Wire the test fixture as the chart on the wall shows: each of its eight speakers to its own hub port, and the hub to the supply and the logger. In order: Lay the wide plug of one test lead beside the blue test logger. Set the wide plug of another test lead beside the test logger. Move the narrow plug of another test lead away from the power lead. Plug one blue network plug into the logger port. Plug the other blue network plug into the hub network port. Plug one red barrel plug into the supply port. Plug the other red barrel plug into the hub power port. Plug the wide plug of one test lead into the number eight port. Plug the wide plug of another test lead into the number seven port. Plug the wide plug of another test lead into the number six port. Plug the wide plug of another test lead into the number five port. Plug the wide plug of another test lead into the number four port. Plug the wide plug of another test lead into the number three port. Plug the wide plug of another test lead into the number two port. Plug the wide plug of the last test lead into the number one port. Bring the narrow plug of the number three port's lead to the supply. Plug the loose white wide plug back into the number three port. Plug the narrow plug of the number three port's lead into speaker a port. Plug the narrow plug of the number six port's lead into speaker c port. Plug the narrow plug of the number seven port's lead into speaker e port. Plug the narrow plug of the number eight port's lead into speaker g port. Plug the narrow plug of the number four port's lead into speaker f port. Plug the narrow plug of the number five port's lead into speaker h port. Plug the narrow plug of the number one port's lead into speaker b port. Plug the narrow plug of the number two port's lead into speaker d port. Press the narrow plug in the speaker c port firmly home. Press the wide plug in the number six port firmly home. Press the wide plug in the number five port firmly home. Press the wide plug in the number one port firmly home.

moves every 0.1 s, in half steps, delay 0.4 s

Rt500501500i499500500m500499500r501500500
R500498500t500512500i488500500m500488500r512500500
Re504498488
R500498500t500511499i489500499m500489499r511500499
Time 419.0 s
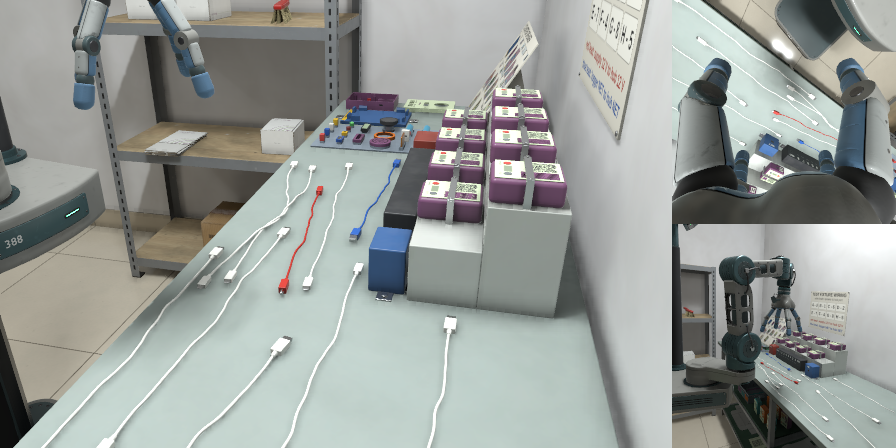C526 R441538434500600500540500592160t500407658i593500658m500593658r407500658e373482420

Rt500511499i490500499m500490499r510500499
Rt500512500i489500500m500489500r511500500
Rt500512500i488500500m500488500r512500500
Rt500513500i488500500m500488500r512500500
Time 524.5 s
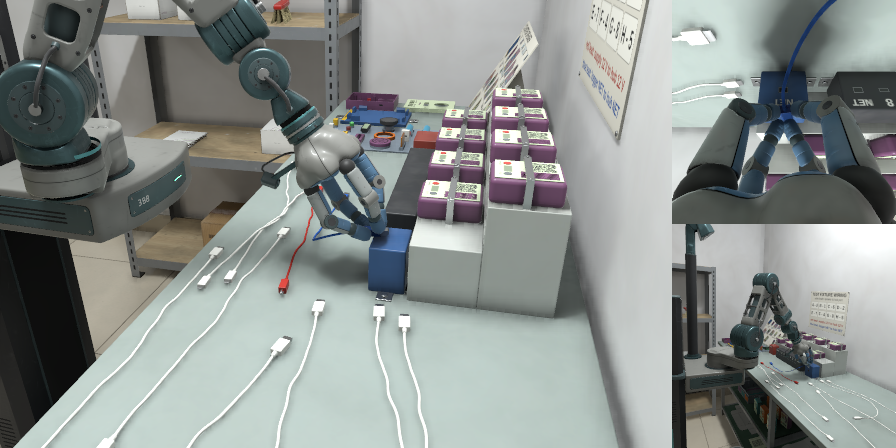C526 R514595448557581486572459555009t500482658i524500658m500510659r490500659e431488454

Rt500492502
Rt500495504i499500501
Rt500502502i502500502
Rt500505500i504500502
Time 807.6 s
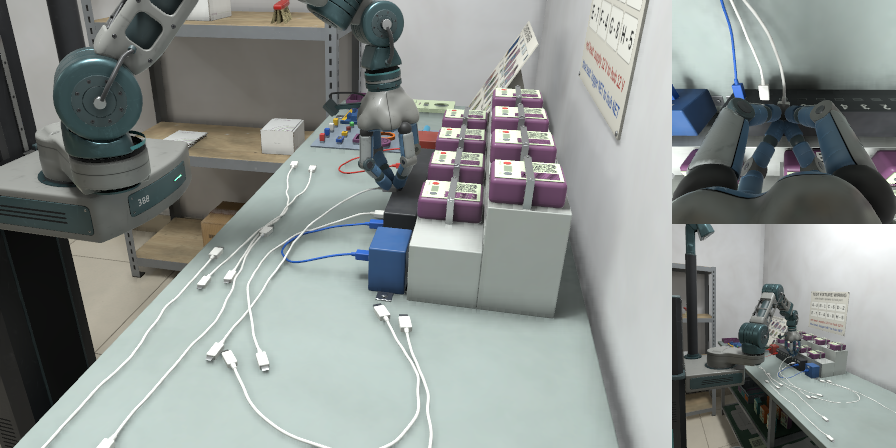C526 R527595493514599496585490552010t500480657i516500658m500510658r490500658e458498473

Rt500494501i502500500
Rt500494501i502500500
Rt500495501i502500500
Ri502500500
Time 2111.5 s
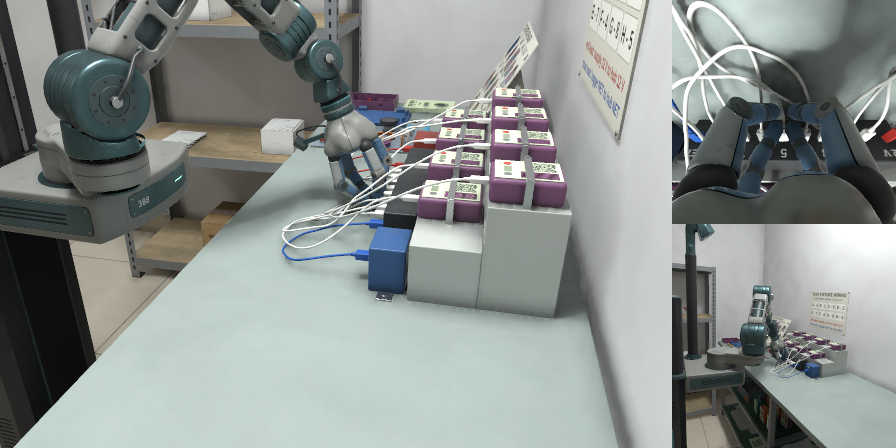C526 R518609511538592490580472553017t500480658i521500658m500515657r485500657e451500487

Rr492500499
Rm500508499r492500499
Rm500506500r493500500
Rm500505502r496500501
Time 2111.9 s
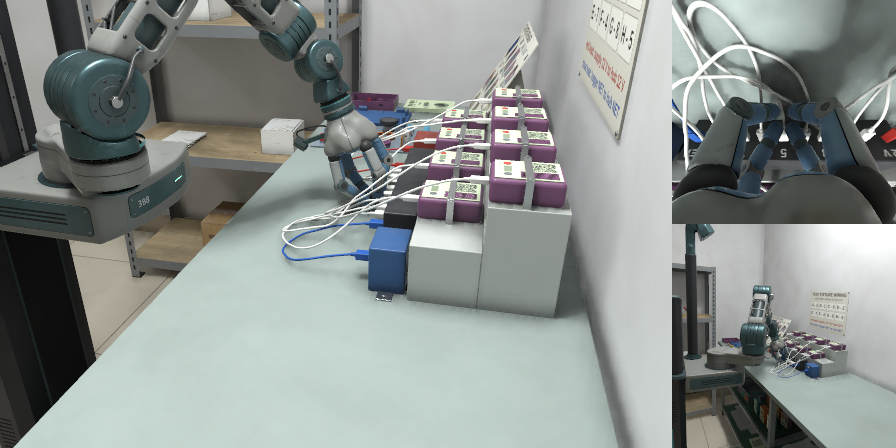C526 R518609511538592490580472553018t500480658i521500658m500517656r484500656e451500487

Rm500500503r500500503
Rm500493501r507500501
Rm500492501r508500501
Rm500492500r508500500
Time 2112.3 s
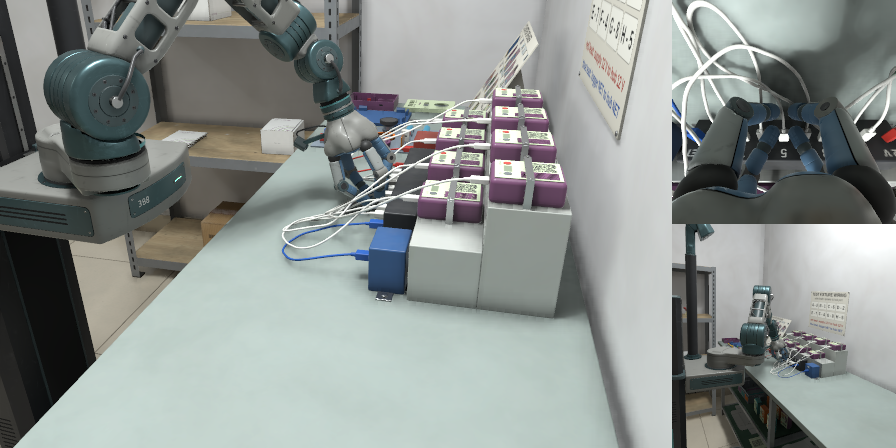C526 R518609511538592490580472553024t500480658i521500658m500522654r478500654e451500487

Rm500496501
Rm500502501r501500500
Rm500507501r496500500
Rm500508499r492500499
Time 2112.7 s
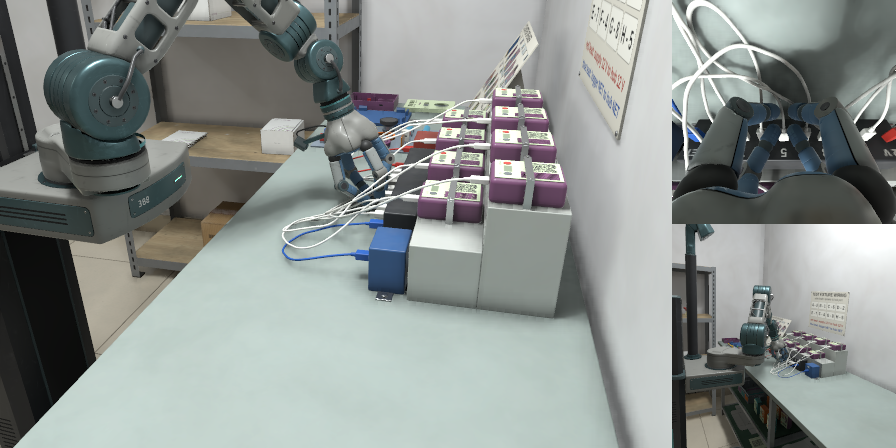C526 R518609511538592490580472553018t500480658i521500658m500516656r484500656e451500487

R500500500m500508499
R497500501m500508499r492500499
R495500502m500505500r493500500
R494500504m500502502r499500501
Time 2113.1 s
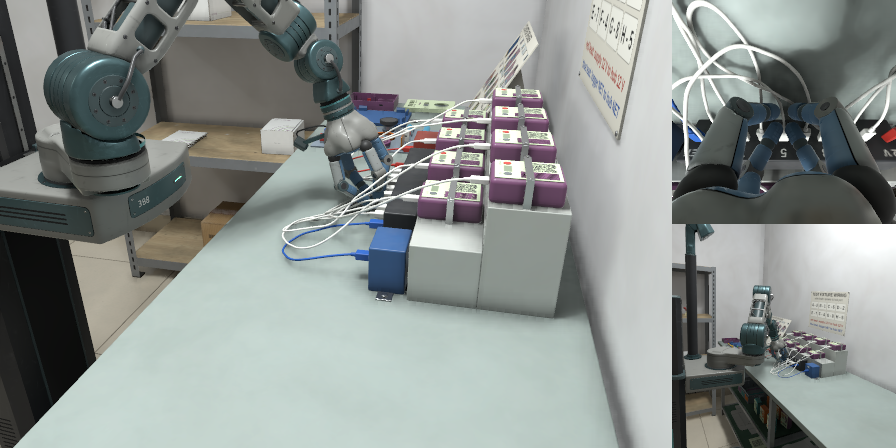C526 R518609511538592490580472553017t500480658i521500658m500516656r485500656e451500487

R495500502m500497502r503500501
R495500502m500492501r505500501
Rm500494501
Rm500498501r502500501
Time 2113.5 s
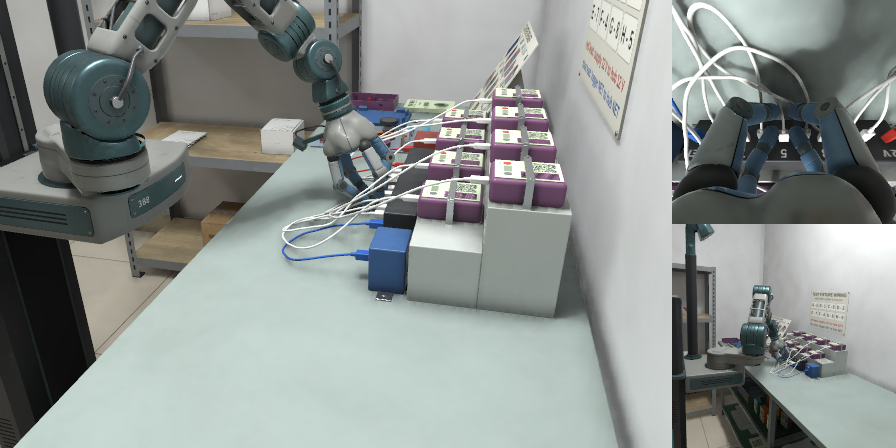C526 R517609511538592490580472553025t500480658i521500658m500524655r476500655e451500487

Rm500501501
Rm500502500r500500501
hold
R498498499m500501500
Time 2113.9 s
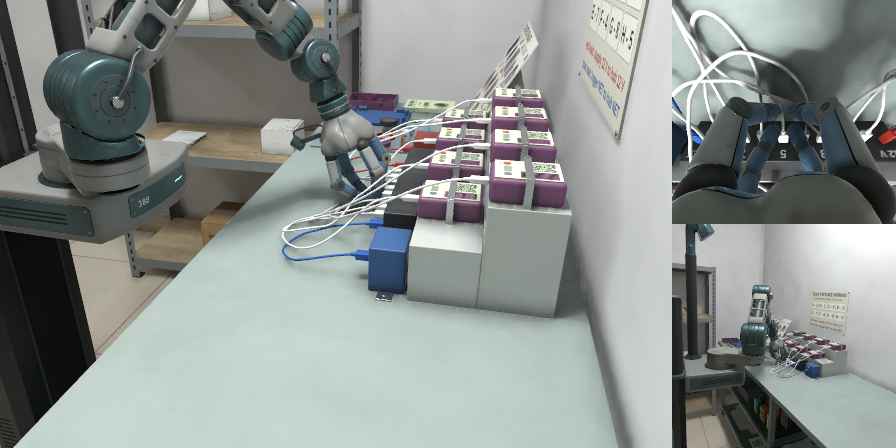C526 R517609511538592490580472553020t500480658i521500658m500518657r480500656e450500487

R498492499
R498482499501500503500
R500474500500500504500
R504464500503500508500
R509456500503500513500
R513452497503500515500
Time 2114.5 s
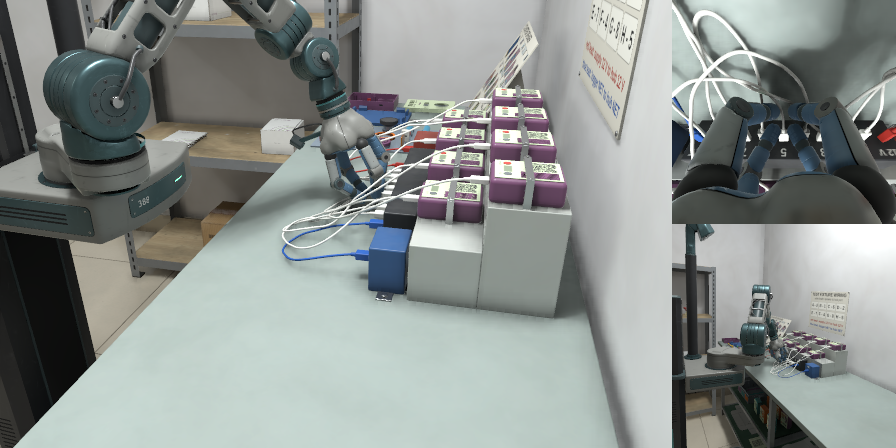C526 R516607511537592490580473553021t500480658i521500658m500520657r480500657e449499486

R513454496503500515500
R511464497503500513500
R505478498502500510500
R503490499
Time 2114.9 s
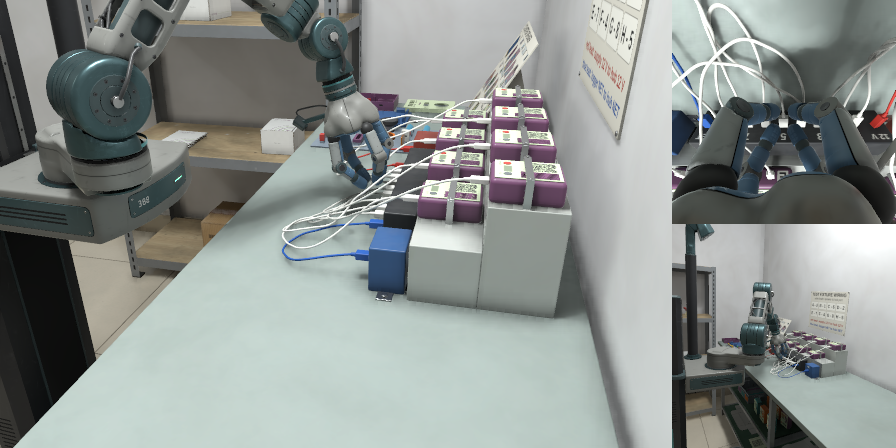C526 R518598511530595492582478553021t500480658i521500658m500520657r480500657e450496483

hold
hold
hold
R496500498499500497500
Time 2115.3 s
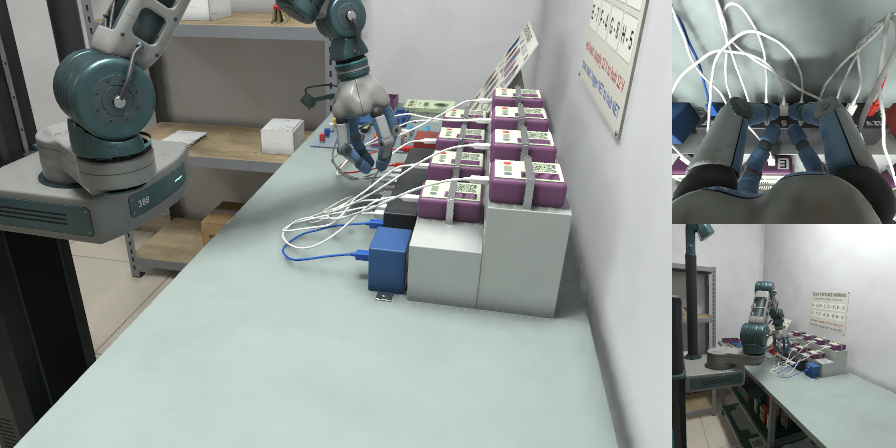C526 R519593510523597494584483552021t500480658i521500658m500520657r480500657e451495481

R493500496499498493500e487500495
R488500492497496487500e471496490
R484502487497494485500
R480502490497492480500
R479504494498494479500
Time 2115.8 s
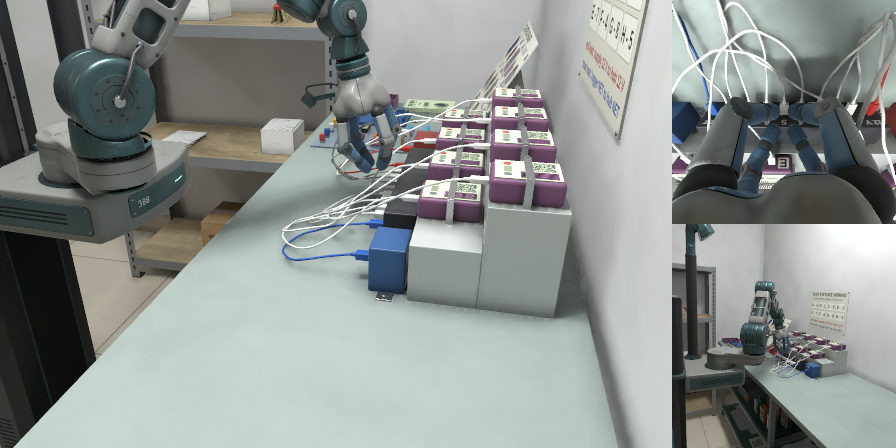C526 R519593510525597493583482553021t500480658i521500658m500520657r480500657e449495481

R478506495498494479500
R477510497495494479500
R477510502497496480500
R479508502497496483500
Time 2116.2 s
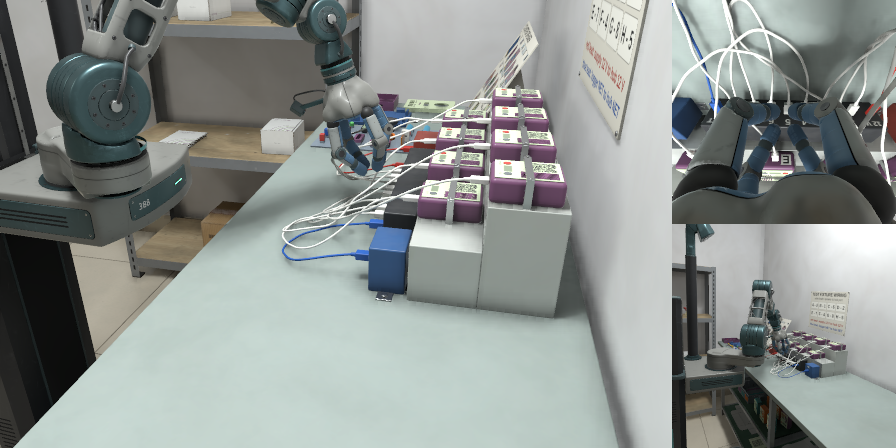C526 R516593508537593493578473557021t500480658i521500658m500520657r480500657e442493479

R484506501497496487500
R489504499497498492500
hold
hold
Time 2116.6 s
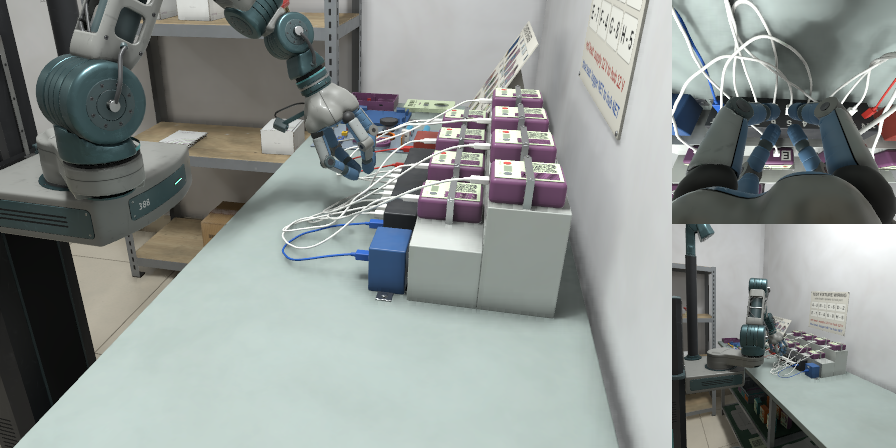C526 R511595508551586493571463560021t500480658i521500658m500520657r480500657e437492479

hold
R500490500501500503500t500493499i506500499m500507500r493500500
R503478499502500505500
R505458496502500510500t500495500i505500500
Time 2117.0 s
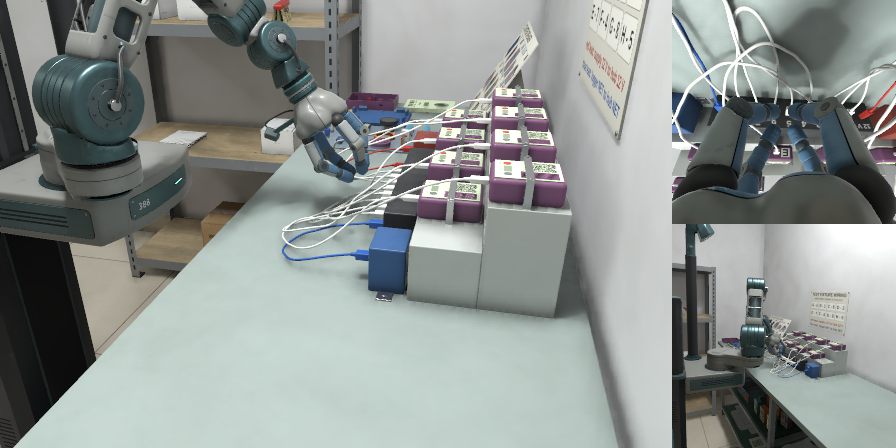C526 R509595508555583492568461562021t500480658i521500658m500520657r480500657e436492480

R506442496503498513500
R508432502502496514500
R510428512501494516500
R513436527501490516500
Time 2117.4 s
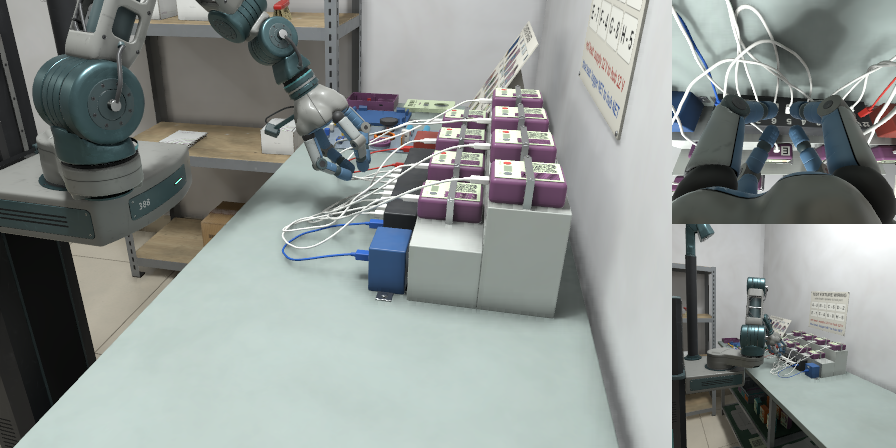C526 R510592508553585493569462562033t500474657i525500657m500526657r475500657e435490477

R514448543501486512500
R516468560501484507500
R521484574500482504500
R526498581499482502500
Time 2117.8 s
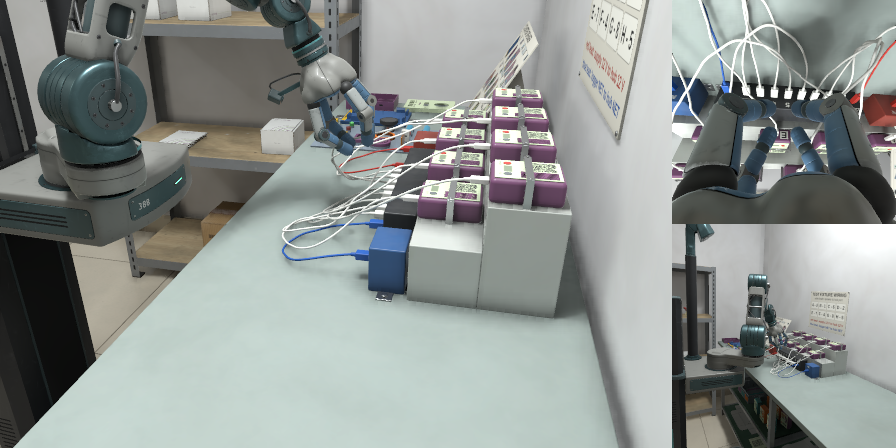C526 R511578509544590496570469564035t500473657i527500658m500527657r473500657e434487472

R526504581500482500500
R523510574500484500500
R521516565501484498500
R517528547501488498500
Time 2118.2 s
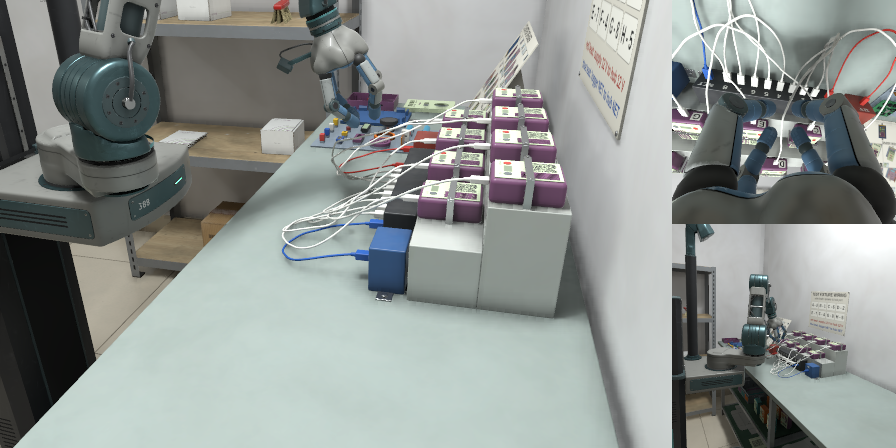C526 R515572523539592501564472572035t500473657i527500658m500527657r473500657e440489479

R511538531501492498500
R507540517501494498500
R503538508500496500500
R500532500
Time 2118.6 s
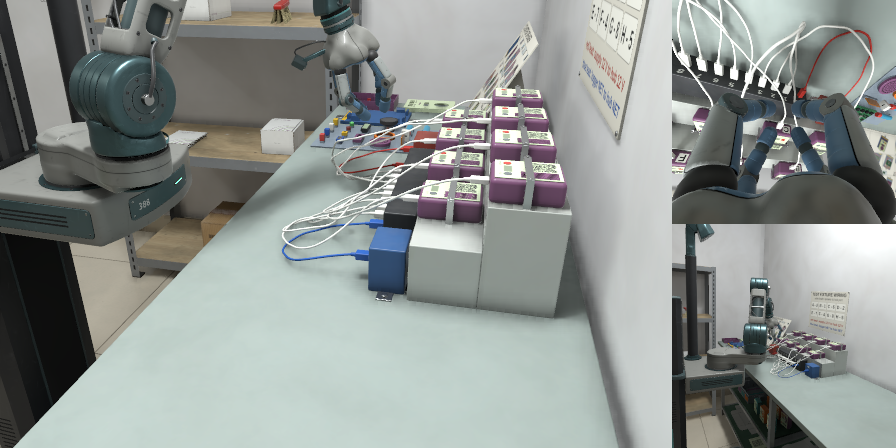C526 R519574537538592505556473579035t500473657i527500658m500527657r473500657e446491487

R500526500
R500518500
R500512500
Re496510494
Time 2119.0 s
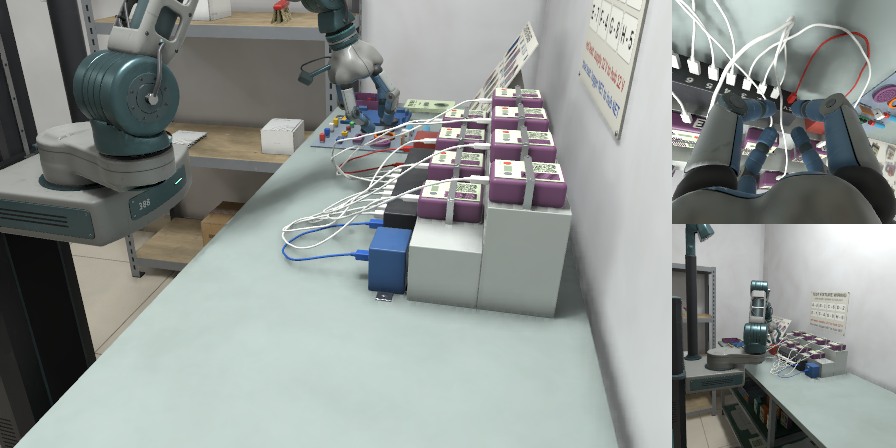C526 R521582541538592506552473581035t500473657i527500658m500527657r473500657e449494491

R498502499
hold
hold
R500504500
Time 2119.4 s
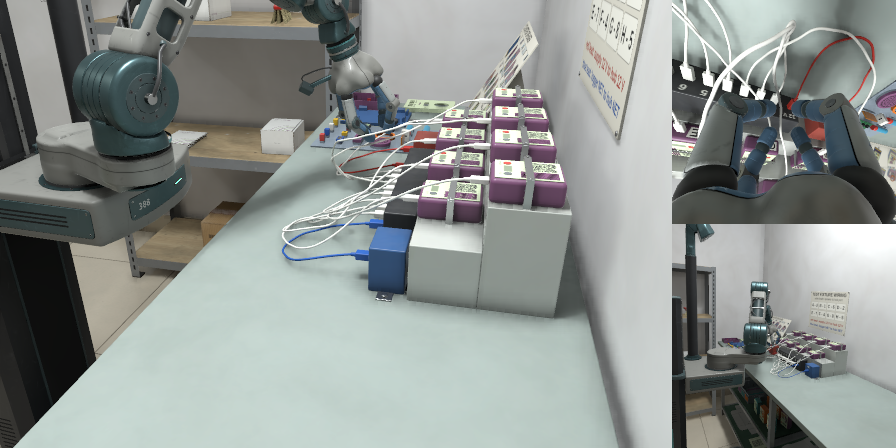C526 R521587541538592507552473581035t500473657i527500658m500527657r473500657e450496492

R501506498
R501512498
R500516496502500501500
R499520497
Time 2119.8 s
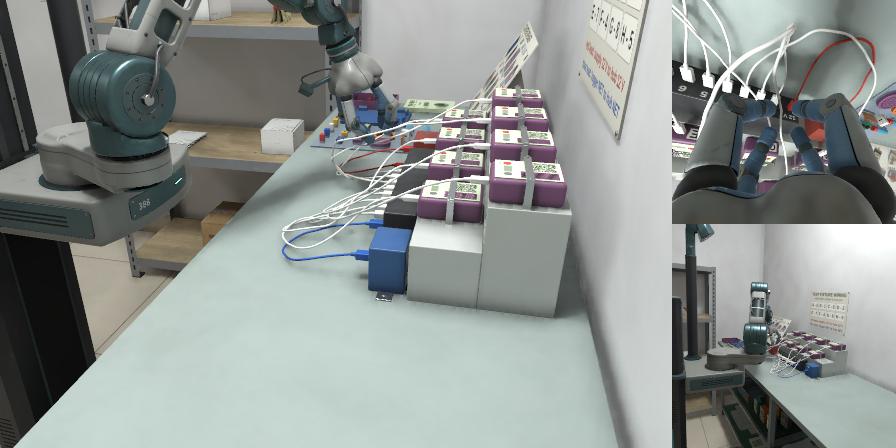C526 R521587541538592507552473581035t500473657i527500658m500527657r473500657e450496492

R499522497501502498500
R498526499500504500500
R497526501500506500500
R499526502501510498500
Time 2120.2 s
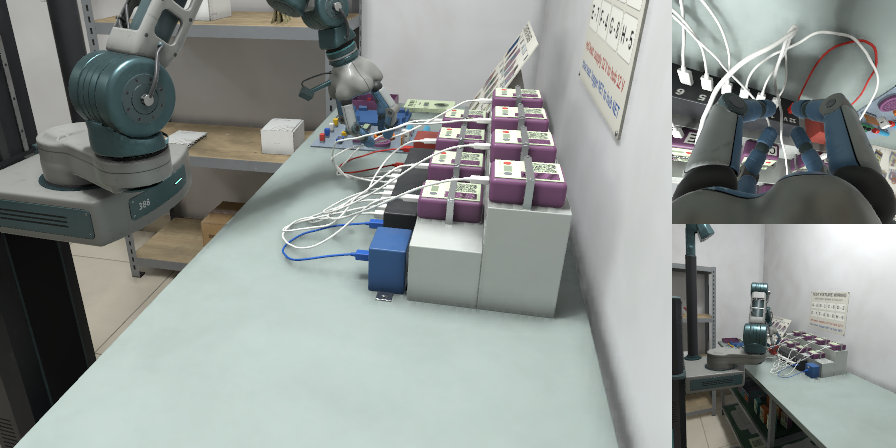C526 R521589541538592507552473581035t500473657i527500658m500527657r473500657e450497492

R500524504501512498500e502518514
R500522504501518498500
R498524504500524496500
R501524507500526496500
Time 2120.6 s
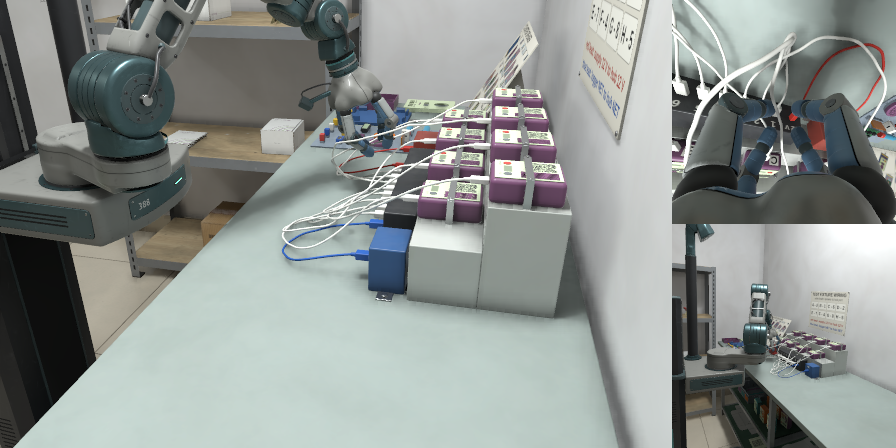C526 R521595541539592506555472579035t500473657i527500658m500527657r473500657e452499494

R501522507500526496500
R504518502500524496500
R502518501499520497500
R502514501499516497500
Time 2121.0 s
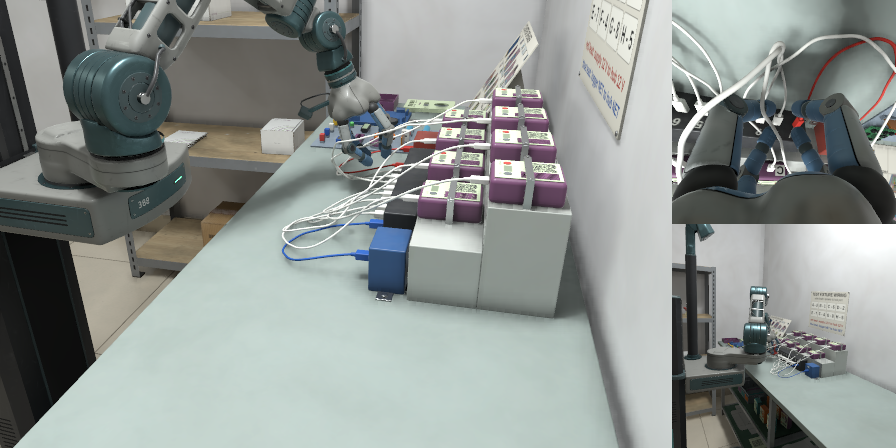C526 R521600541541591501563471571035t500473657i527500658m500527657r473500657e452502498

R502508501499510497500
hold
hold
hold
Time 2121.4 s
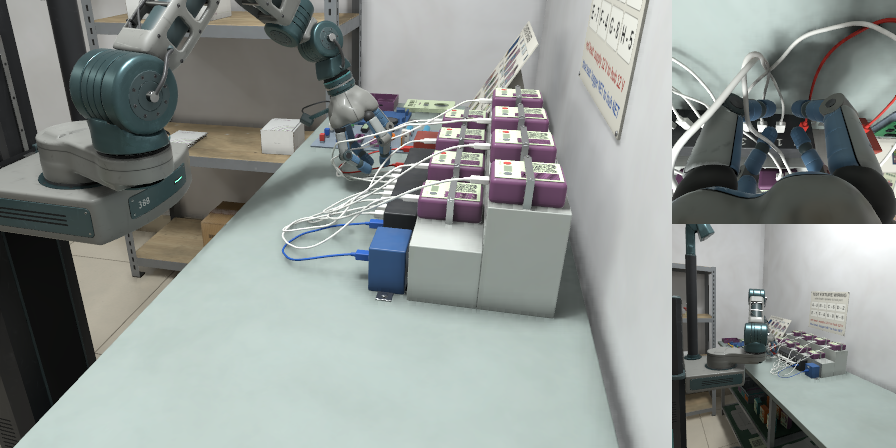C526 R521605542543590493575469558035t500473657i527500658m500527657r473500657e454506505

R501502498499500502500t500505500i495500500m500495500r505500500
R503502499
R504506500501502503500t500505500i495500500
R504508497502504505500t500503499i496500498m500497499r503500499
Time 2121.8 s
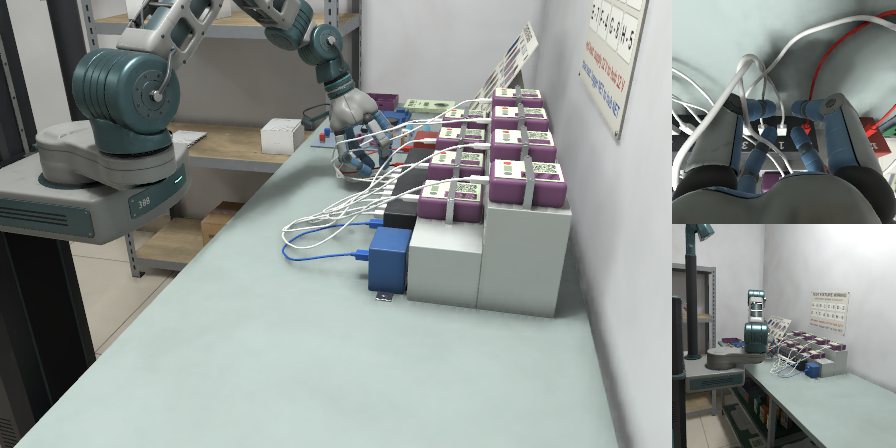C526 R522605542543590492576468556035t500473657i527500658m500527657r473500657e454506505

R505508496t500509496i486500494m500487494r513500494
R505508498500502504500t500503499i495500498m500496498r504500498
R505508498500502504500t500506498i491500496m500491496r509500496
R504510500t500495502i506500503m500506503r494500503
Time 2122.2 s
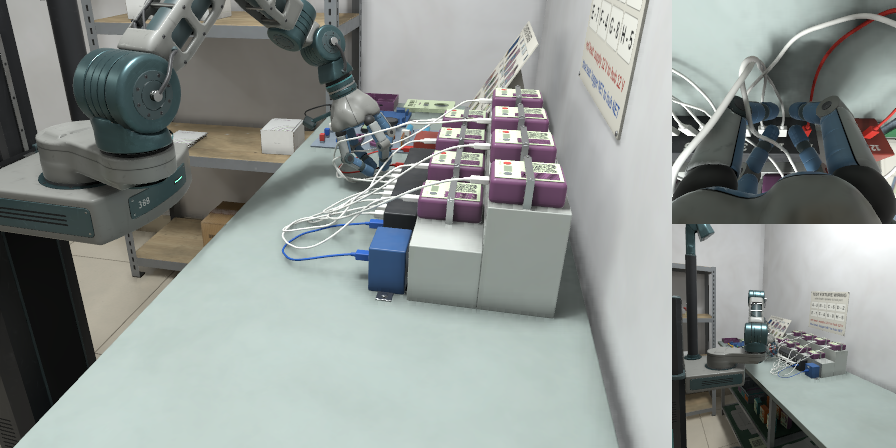C526 R522607542541591491578470555024t500479657i521500657m500522657r478500657e455507506

Rt500501500i499500500m500499500r501500500
R500504500t500496502i507500503m500506503r494500503
R501502498502500501500i505500502m500504502r496500502
R501500498
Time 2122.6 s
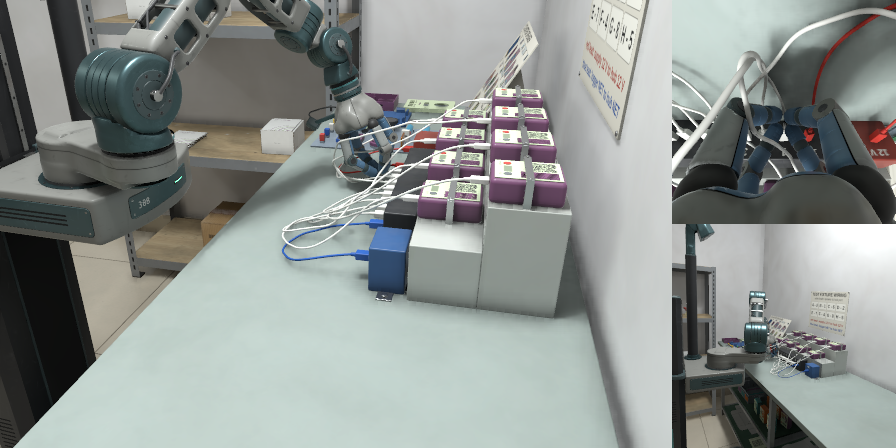C526 R523608541538592491580472554012t500484655i513500654m500514654r486500654e457508506

hold
Rr499500501
hold
R502500501
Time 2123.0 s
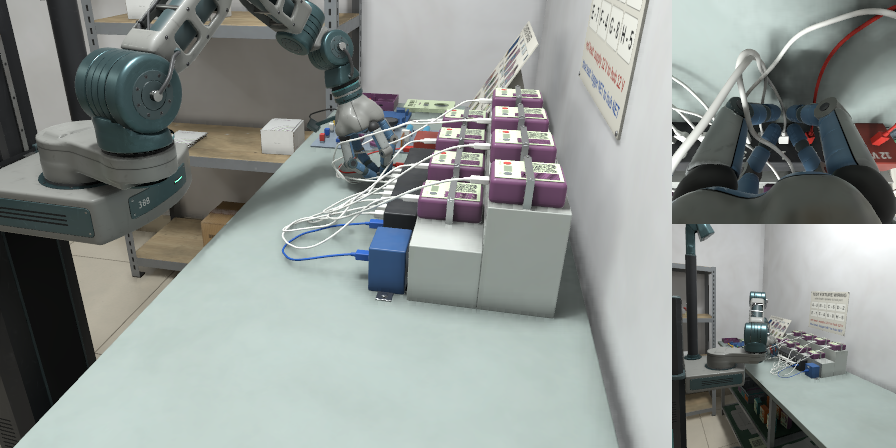C526 R523609541538592491580472554021t500480657i519500657m500520657r480500657e458508506

R504500500
hold
R503500499
hold
hold
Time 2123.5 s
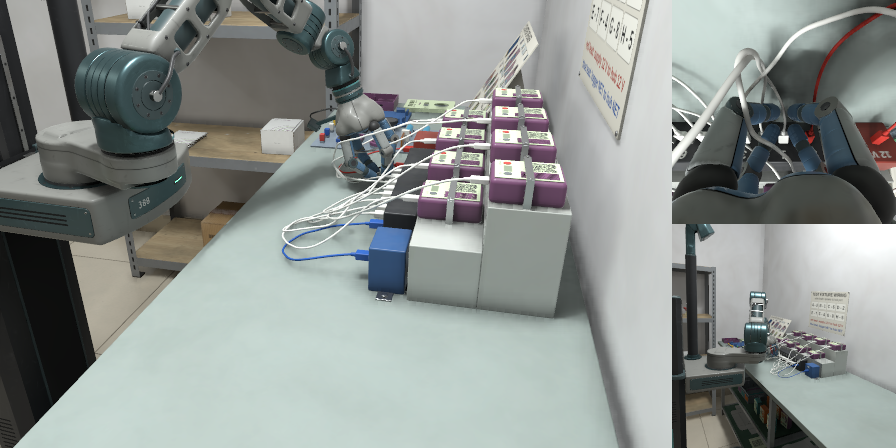C526 R524609541538592491580472554021t500480657i520500657m500520657r479500658e458508506

hold
Rm500493500r507500500
hold
Rm500495500
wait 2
Rm500499500
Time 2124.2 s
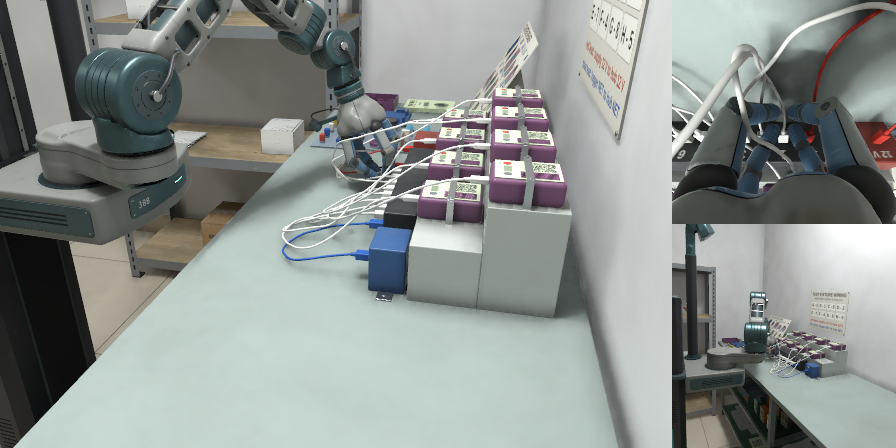C526 R524609541538592491580472554020t500480657i520500657m500519657r481500658e458508506

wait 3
R503500499
R507500499
R508500497
R509498496
R510498494
R512498495
